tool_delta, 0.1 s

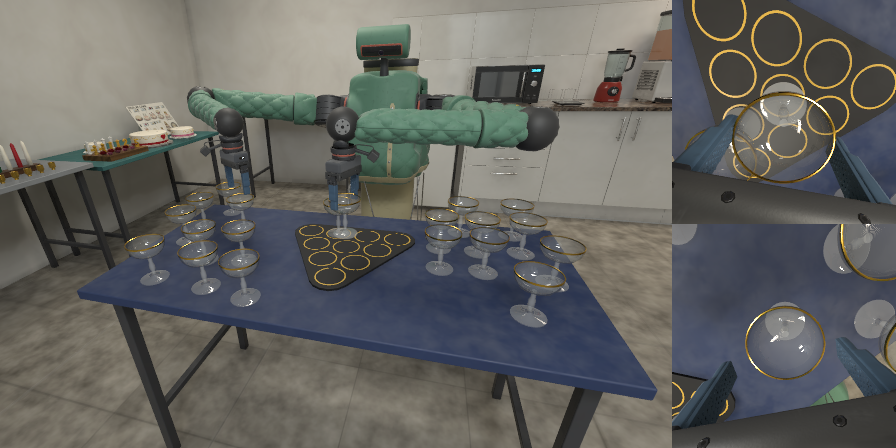R -336 350 1079, 0 100 0, -67 0 75, 102. L 14 341 901, 0 100 0, -58 0 -82, 90. Base. Camera 1220, -1 42 91, 100 3 0

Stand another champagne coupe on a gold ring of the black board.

R501502500500500500500 L499499502500500498497
